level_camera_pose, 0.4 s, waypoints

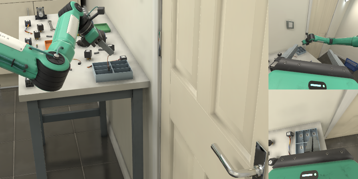R -103 598 1613, 65 75 13, 21 0 -98, 2. L -533 366 1778, 82 7 -57, -57 -2 -82, 110. Camera 714, -1 43 90, 100 2 0
R474650653565575513521500402002 L367591694582507443443498418110

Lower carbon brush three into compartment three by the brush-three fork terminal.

R472660653565575513521499402003 L367592695
